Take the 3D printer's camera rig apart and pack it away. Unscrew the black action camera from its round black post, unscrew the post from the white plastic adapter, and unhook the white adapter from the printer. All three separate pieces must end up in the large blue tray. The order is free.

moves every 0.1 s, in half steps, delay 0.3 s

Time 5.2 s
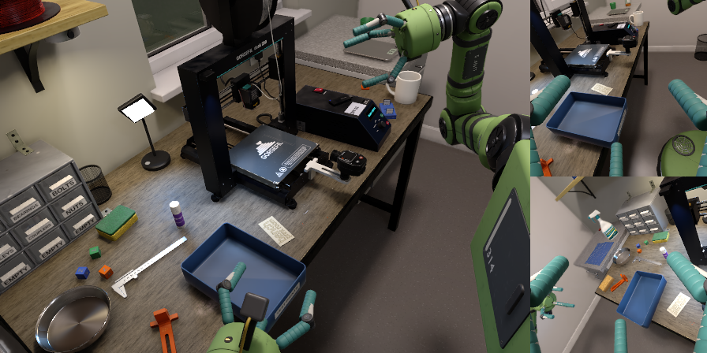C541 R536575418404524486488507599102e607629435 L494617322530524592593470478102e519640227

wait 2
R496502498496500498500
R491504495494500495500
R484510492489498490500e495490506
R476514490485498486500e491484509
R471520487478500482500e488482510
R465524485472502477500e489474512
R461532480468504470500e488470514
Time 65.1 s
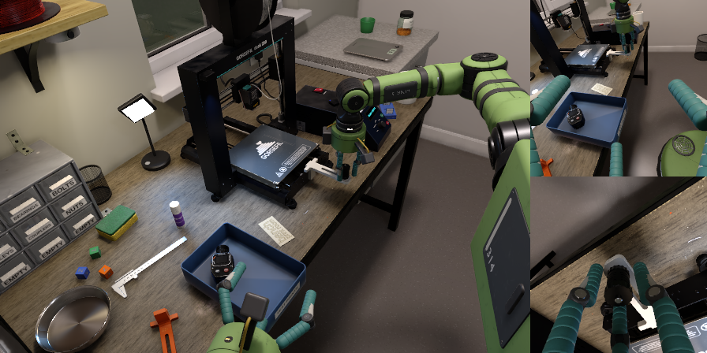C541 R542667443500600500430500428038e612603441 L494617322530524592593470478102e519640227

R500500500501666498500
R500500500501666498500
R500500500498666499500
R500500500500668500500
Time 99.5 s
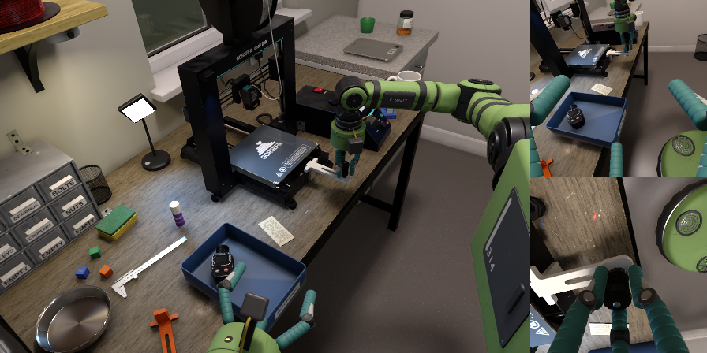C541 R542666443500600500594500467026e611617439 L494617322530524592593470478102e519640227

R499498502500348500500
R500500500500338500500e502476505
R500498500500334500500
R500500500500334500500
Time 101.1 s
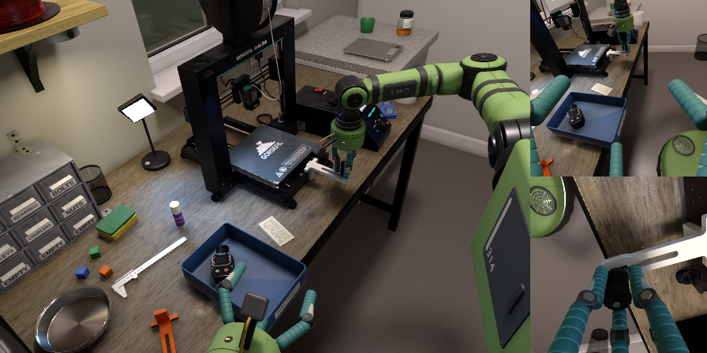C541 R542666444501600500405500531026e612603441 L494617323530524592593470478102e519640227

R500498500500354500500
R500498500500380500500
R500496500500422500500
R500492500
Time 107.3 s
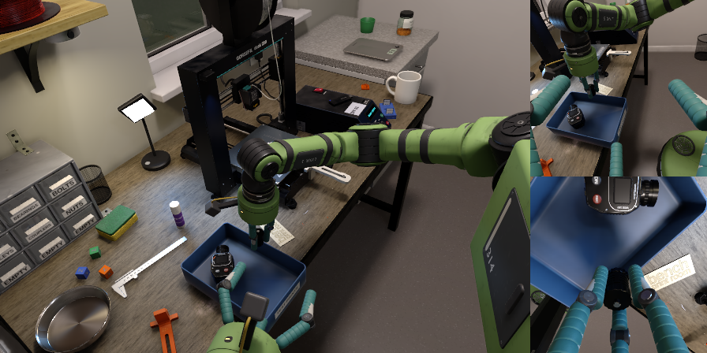C541 R484664384493600503440493579026e548626417 L494617322530524592593470478102e519640227

hold
hold
R500500500
hold
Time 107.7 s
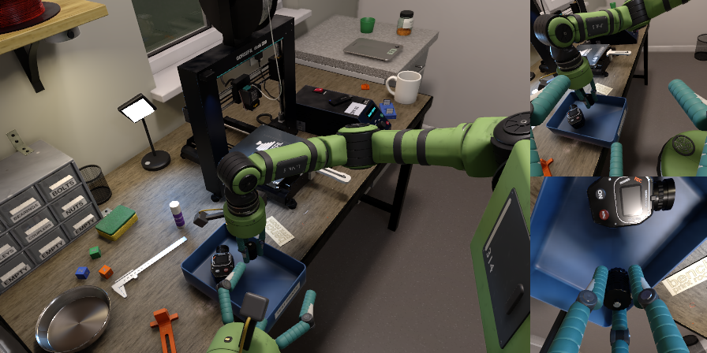C541 R481668381500600500449500586026e542623412 L494617323530524592593470478102e519640227

R499516502
R500542500
R502572501
R503590499
R502586501
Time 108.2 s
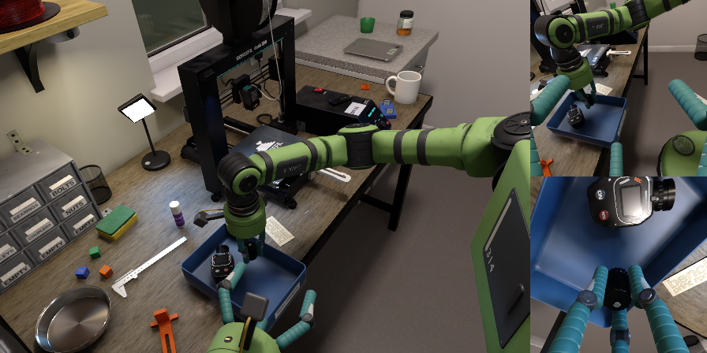C541 R480669381500600500449500586026e542623412 L494617322530524592593470478102e519640227

R500566500
R500540500
hold
hold
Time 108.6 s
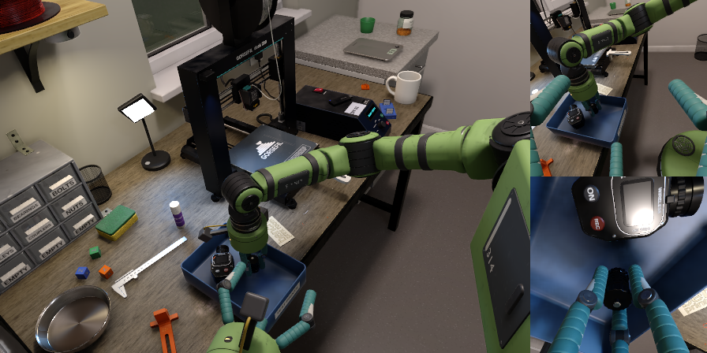C541 R481682381500600500449500586026e543628411 L494617323530524592593470478102e519640227

hold
hold
R500500500500500500513
hold
hold
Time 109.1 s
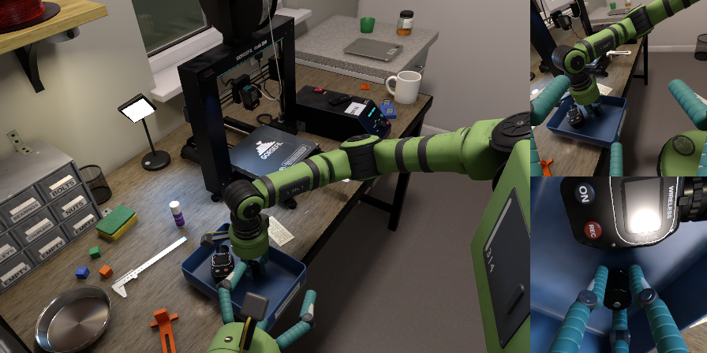C541 R481686381500600500449500586026e544630410 L494617322530524592593470478102e519640227

hold
R500484500
R500458500
R501422503
R504390506501500503500
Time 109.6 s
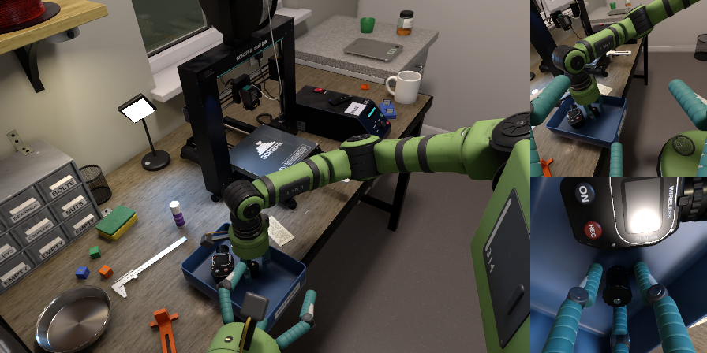C541 R481686381500600500449500586039e544630410 L494617322530524592593470478102e519640227

R514386521504502511504
R529402540508502524500
R546430559511504535507
R558456572514504543500
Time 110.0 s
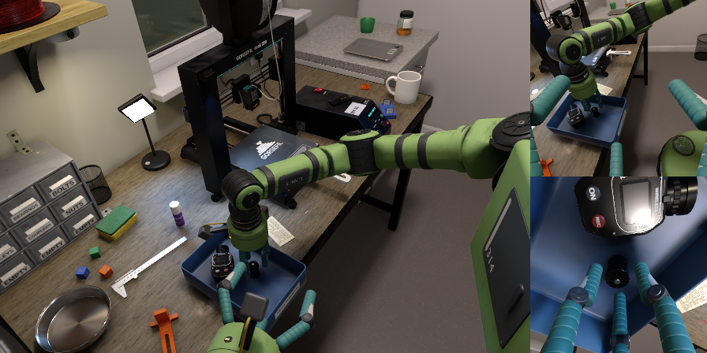C541 R481677381500600500449500586039e543626412 L494617322530524592593470478102e519640227

R567468581516506544504
R575474592516506544500
R582476600515506537500
R590480606512506529503
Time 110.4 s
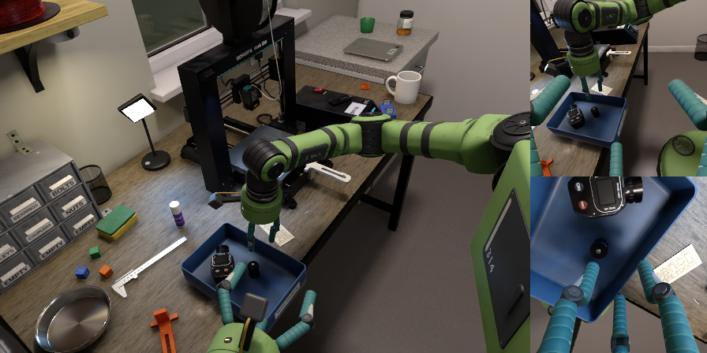C541 R486663389484599505452488587046e552623423 L494617322530524592593470478102e519640228

R593484608510506516505
R597488610506506505500
R596490612505506498500
R598490612505508496500
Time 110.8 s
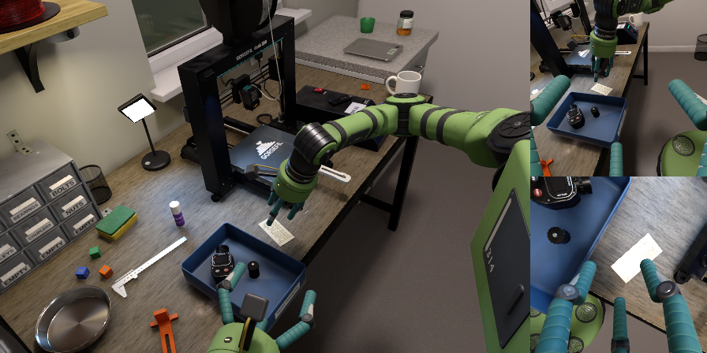C541 R498659403463592514459471587054e575619436 L494617322530524592593470478102e519640228

R598490612504508493505
R599490611504508493500
R598492612505508491500
R598496612505508491500
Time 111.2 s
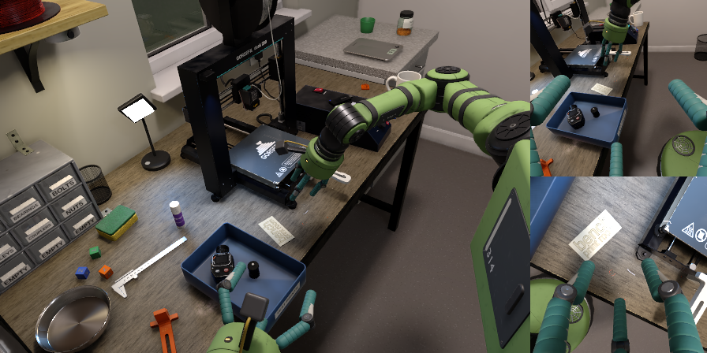C541 R513658421462591518463467587056e597608442 L494617322530524592593470478102e519640228

R583506605504508493503
R561526587503506495500
R534532562
R516528535
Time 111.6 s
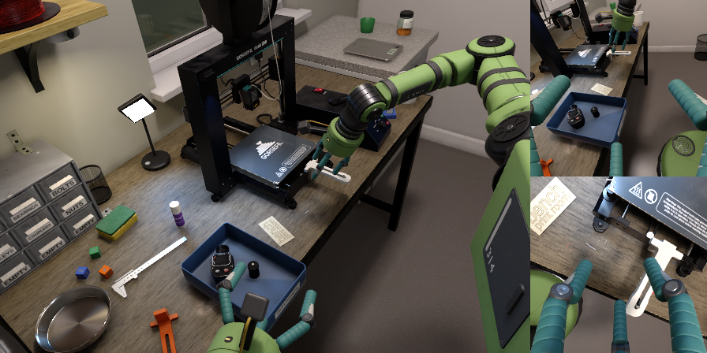C541 R528656438466592522465467588061e615592441 L494617322530524592593470478102e519640228

R503514515501502498500
hold
R500500500
hold
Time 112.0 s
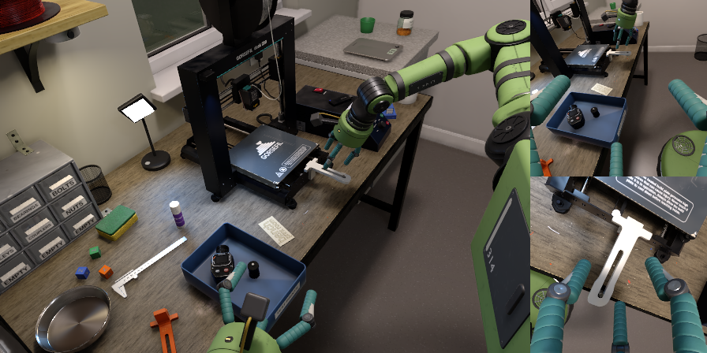C541 R536660450469592523467467588064e620586439 L494617323530524592593470478102e519640227

R499502502500500500497
R494518504
R489534508500500500497
R483554512
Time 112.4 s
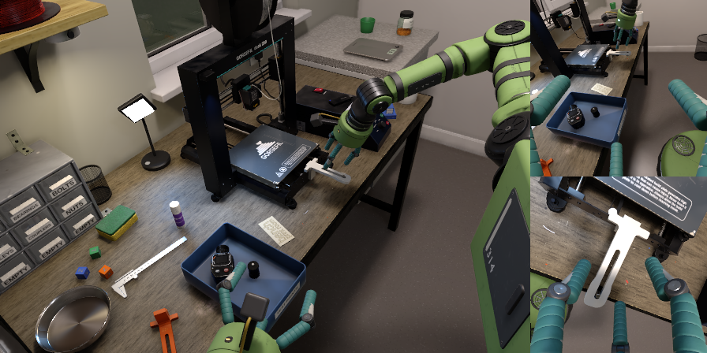C541 R536661450469592524467466588064e620586439 L494617322530524592593470478102e519640227

R478562516
R478564518
R481558515
R487542512
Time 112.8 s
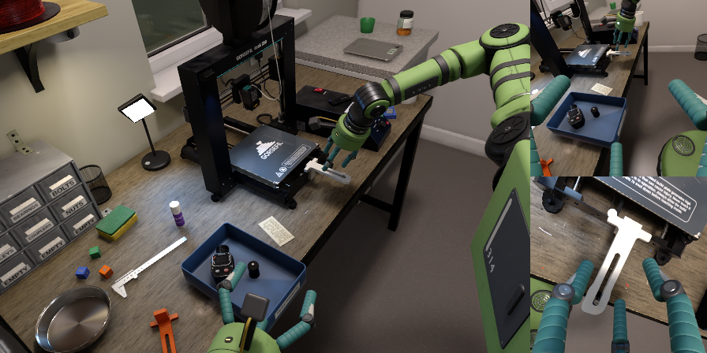C541 R535665451470592524467467588058e618588440 L494617322530524592593470478102e519640227

R493524505502500501497
hold
hold
hold
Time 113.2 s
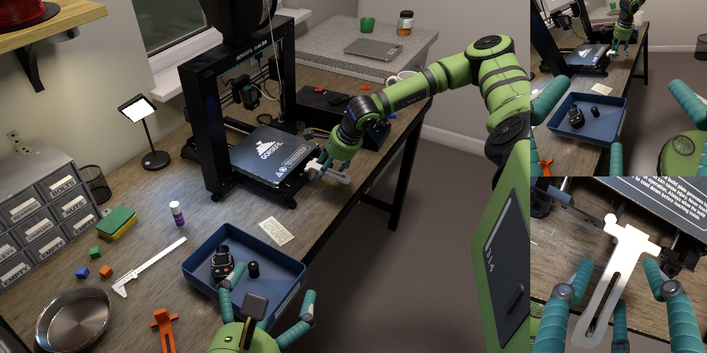C541 R532674454470592523467467588058e614595441 L494617323530524592593470478102e519640227

R500500500500500500471
hold
hold
hold
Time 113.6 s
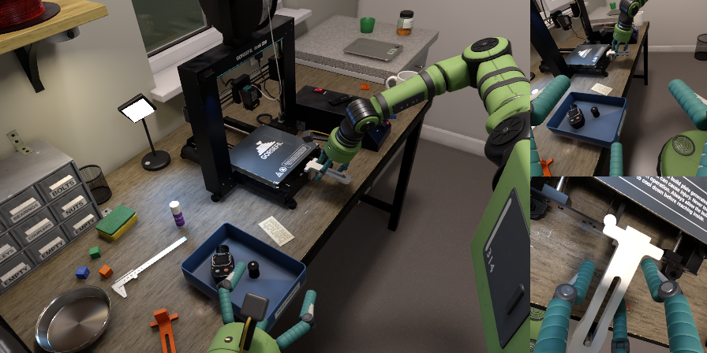C541 R531675454469592524467466588055e613595442 L494617322530524592593470478102e519640227

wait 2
R500484500
R500466500
R500444500
R499430497500498500500
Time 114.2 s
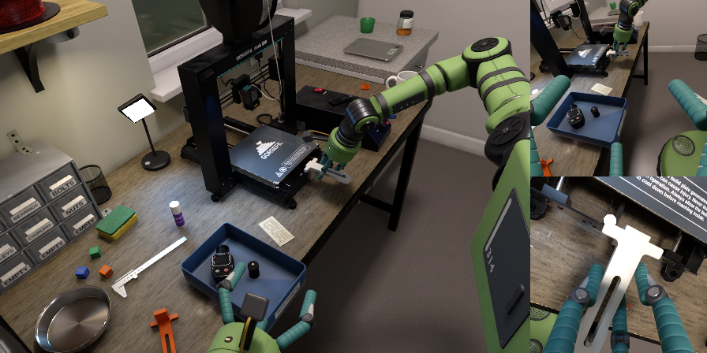C541 R531675454470592524467466588037e613595442 L494617322530524592593470478102e519640227

R494418486499494502500
R488414467497488501500
R474432433497478501500
R461456400496468500500
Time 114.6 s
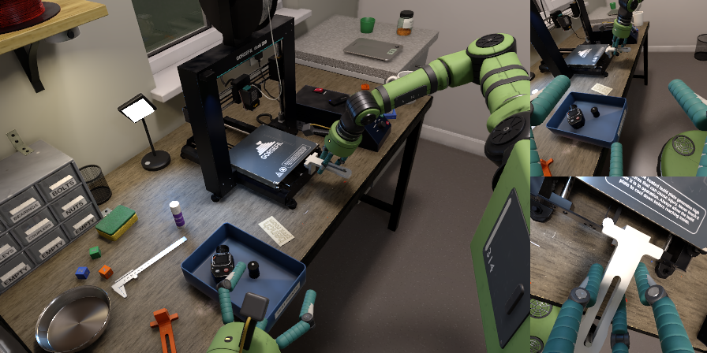C541 R531669454469592524467466588037e615593441 L494617323530524592593470478102e519640227

R452482374496460503500
R447494365495456504500
R445498365495454504500
R443500365496454507500
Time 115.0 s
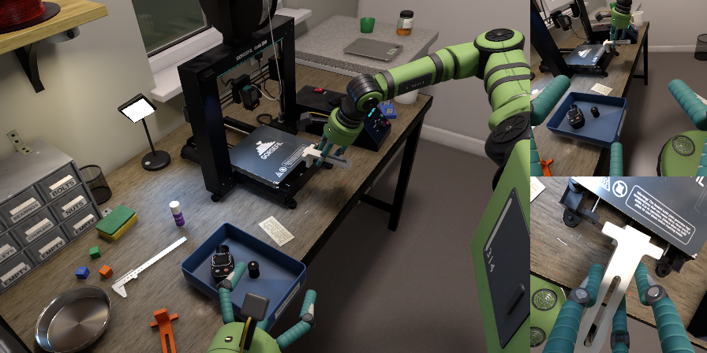C541 R528657446467592520459467585037e615591441 L494617322530524592593470478102e519640227

R439502368496456507500
R436504371497456510500e420568499
R431506375497456510500
R428508376498456513500
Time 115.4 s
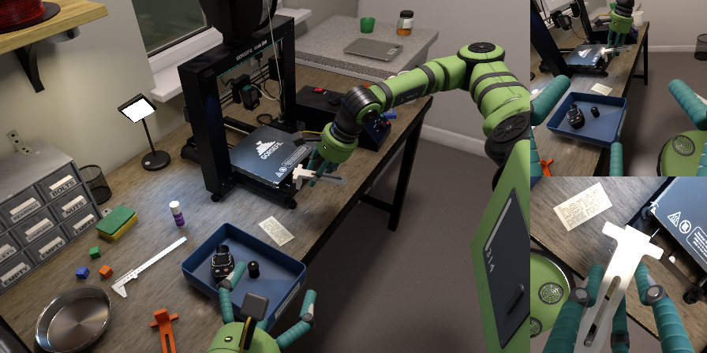C541 R520657425462592510441468574037e608599442 L494617323530524592593470478102e519640228

R425510379500456513500
R423512382502458514500
R420512383501458516500
R420514383503458517500
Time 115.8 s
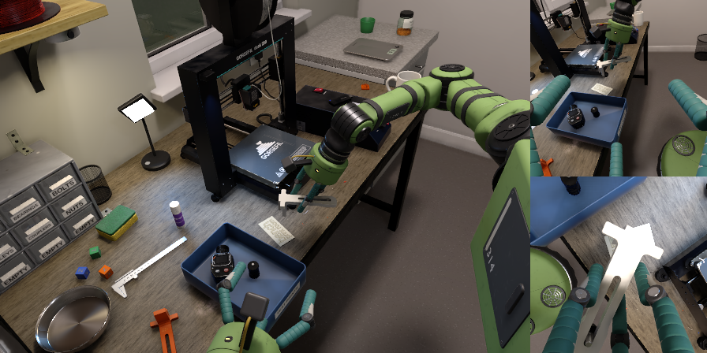C541 R510657405456590499427465558037e595610442 L494617323530524592593470478102e519640227

R420514383502458519500
R423518387502460519500
R434526404503466517500
R449536427503474513500
